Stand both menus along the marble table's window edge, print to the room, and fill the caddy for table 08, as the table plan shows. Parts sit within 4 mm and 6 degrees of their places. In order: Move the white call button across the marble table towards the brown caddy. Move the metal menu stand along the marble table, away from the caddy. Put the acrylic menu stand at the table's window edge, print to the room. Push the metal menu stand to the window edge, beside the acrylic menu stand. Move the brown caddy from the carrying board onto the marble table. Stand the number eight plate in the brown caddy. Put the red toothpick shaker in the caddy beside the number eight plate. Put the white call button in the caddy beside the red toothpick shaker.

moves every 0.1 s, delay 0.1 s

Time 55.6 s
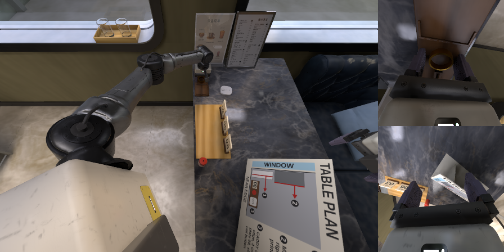C566 R612586267521597510544500410094e598565184 L525662411500600500400500502063e464595361

L500478497
L502465491e483482507
L504459476500500500467e477479509
L508463456500500500500
L511470440
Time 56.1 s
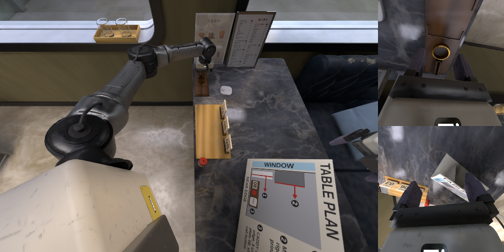C566 R612585267521597510544500410094e598565184 L526647404500600501400500502063e457588364

L513475432500500500500
L513479431
L514482431
L514483431
L515484430500500500500e515500499
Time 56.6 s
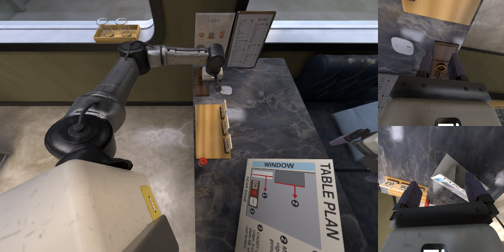C566 R612585267521597510544500410094e598565184 L532635370500600502400500502032e450585365

L515485430e522501498
L516486430500500500500e528502497
L517488430500500500500
L518488429501500500500
L519489430502500501500
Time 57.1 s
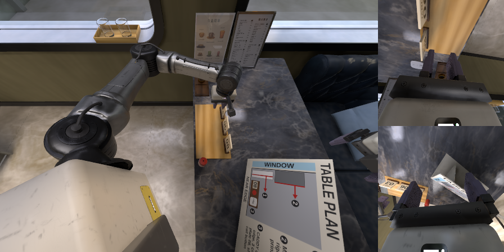C566 R612585267521597510544500410094e598565184 L539628334500600504400500501030e461586364

L521490432504500501500
L522497438508500500500e558496480
L520507448513500500500e558483478
L515516463515500500500e548484479
L509523476513500500500e536487482
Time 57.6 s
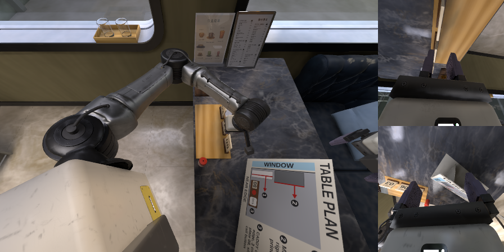C566 R612586267521597510544500410094e598565185 L549627303500598519400500501030e489586355

L503524486508500500500e522494487
L501518494505500500500e511499493
L500511499e503501498
Le500501500
hold
